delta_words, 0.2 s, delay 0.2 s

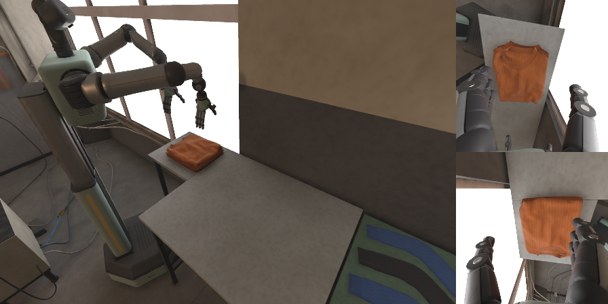R -150 616 1189, 9 99 14, -59 17 -79, 126, tips 0 -75 145, 23 74 147, 0 74 147, -23 74 147. L -374 588 1342, 6 100 7, 59 -10 80, 126, tips 0 76 145, 23 -74 147, 0 -74 147, -23 -74 147. Base. Camera 924, -2 59 81, 100 4 0

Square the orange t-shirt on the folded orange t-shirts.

done
